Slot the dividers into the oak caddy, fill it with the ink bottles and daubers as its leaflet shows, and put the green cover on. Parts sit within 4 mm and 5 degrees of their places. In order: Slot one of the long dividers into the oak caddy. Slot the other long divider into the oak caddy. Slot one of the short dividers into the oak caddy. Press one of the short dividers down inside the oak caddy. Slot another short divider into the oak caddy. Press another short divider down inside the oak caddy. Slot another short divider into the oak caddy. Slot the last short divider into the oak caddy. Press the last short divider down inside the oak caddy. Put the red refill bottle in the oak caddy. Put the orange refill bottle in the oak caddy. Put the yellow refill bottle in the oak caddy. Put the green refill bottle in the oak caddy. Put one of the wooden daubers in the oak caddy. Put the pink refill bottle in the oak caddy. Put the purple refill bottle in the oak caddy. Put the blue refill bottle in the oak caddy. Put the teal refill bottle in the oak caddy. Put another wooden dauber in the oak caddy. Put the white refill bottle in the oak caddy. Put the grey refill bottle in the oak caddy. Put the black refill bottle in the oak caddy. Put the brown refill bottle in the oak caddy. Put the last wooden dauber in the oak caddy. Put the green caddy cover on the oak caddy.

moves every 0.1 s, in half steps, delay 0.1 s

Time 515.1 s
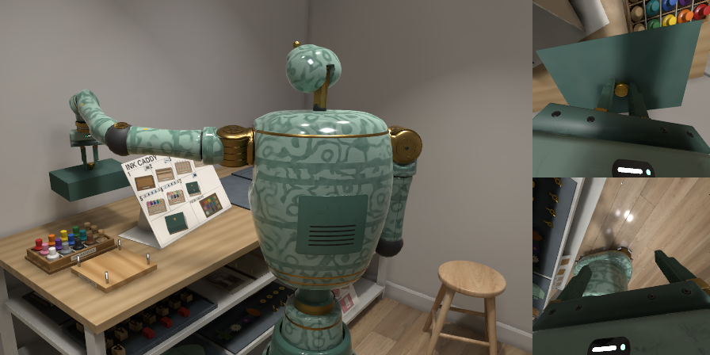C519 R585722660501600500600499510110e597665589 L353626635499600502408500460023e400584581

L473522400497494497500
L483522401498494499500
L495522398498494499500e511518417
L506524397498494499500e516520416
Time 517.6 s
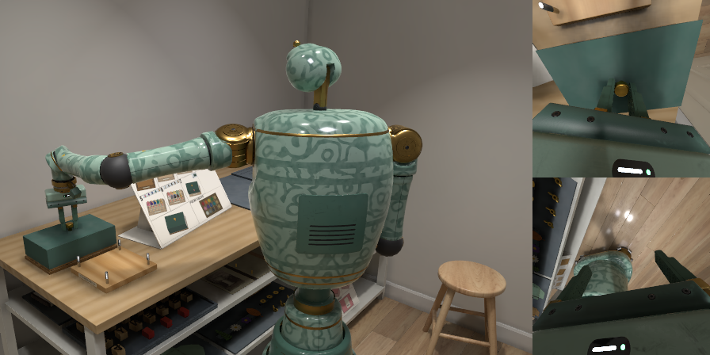C519 R585722660501600500600499510110e598665589 L350661591500600500412500452023e407597547

hold
hold
L500502500500500500522
hold
hold
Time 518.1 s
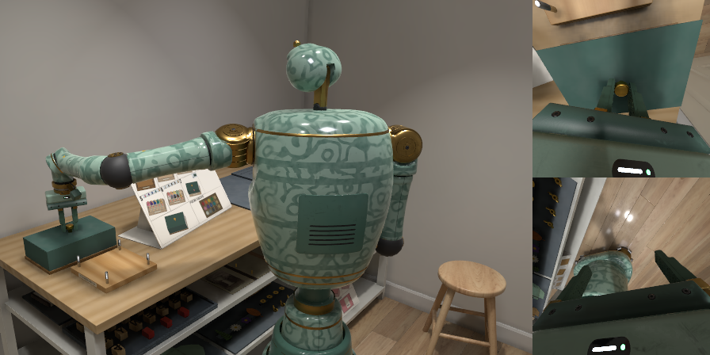C519 R585722660501600500600499510110e598665589 L350662591500600500412500452045e407597547

hold
L501492498
L501482498
L501466498
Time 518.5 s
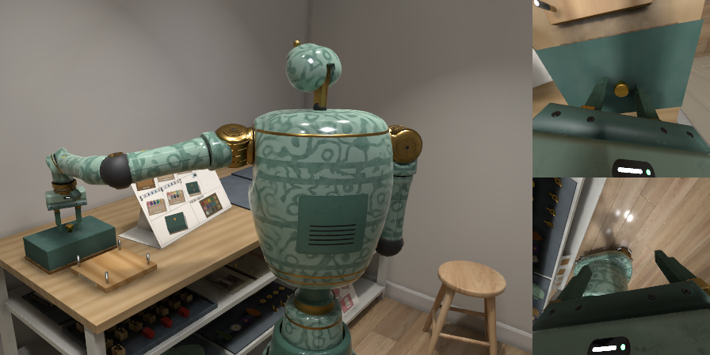C519 R585722660501600500600499510110e598665589 L350661591500600500412500452045e407597547

L500448500
L508428499500500500525
Re500502500 L523410498e507484482
L542410494e515486471
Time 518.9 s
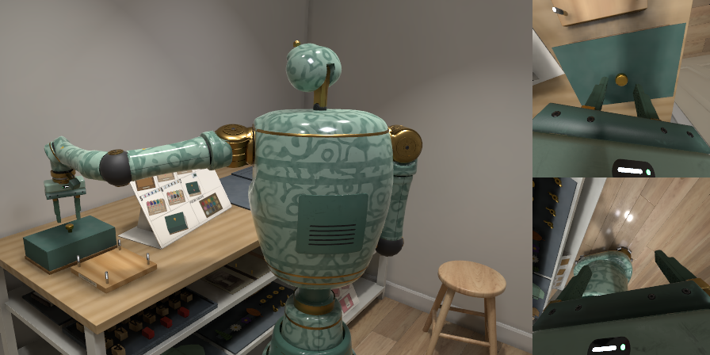C519 R585722660501600500600499510110e598665589 L351648591499600501412500452069e408593544

L563424491e520482459
L570442492498500499500e522480459
Re500496500 L565456492e520478464
L551470493e516482472
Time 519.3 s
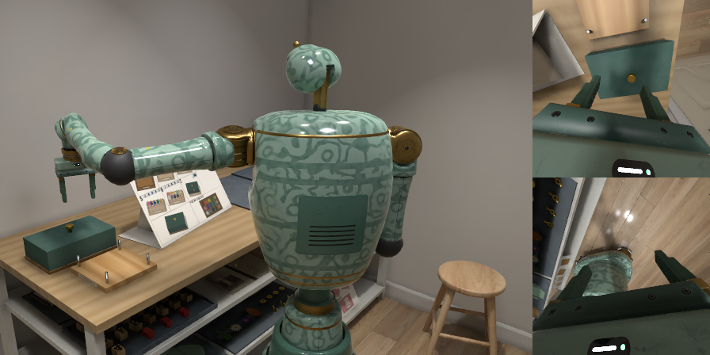C519 R585722660501600500600499510110e597666589 L364633590498600500412499452070e412589535

L532480496e510484482
L518492497e505496494
hold
hold
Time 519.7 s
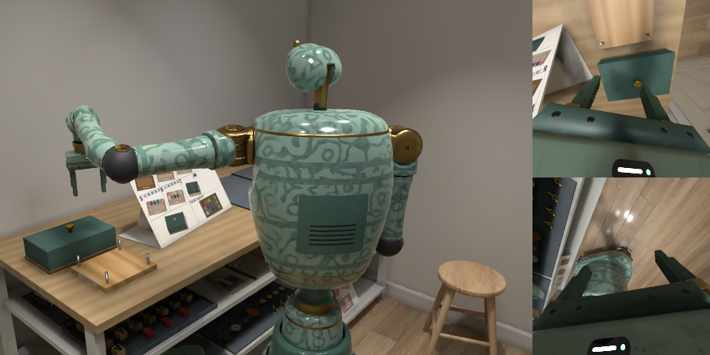C519 R585722660501600500600499510110e597666589 L370629589499600500412499452070e414588533

hold
hold
hold
hold
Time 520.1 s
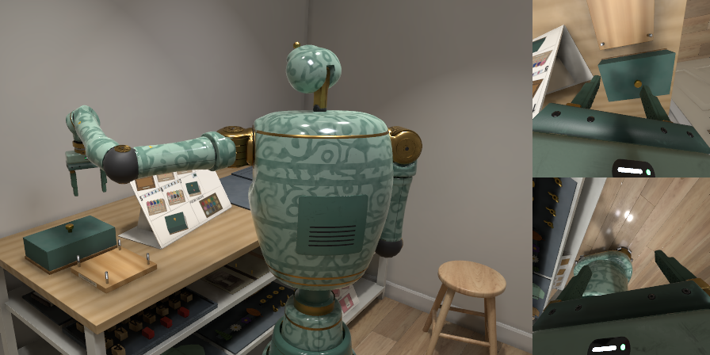C519 R585722660501600500600499510110e597666589 L370629589500600500412500452070e414588533

hold
hold
hold
hold
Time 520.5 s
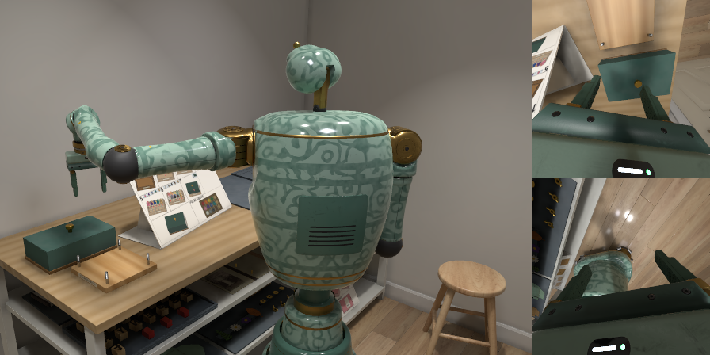C519 R585722660501600500600499510110e597666589 L370629589500600500412500452070e414588533

hold
hold
hold
hold
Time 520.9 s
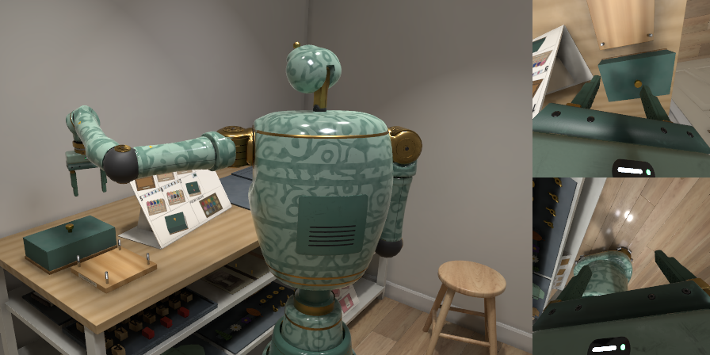C519 R585722660501600500600499510110e597666589 L370629589500600500412500452070e414588533

done
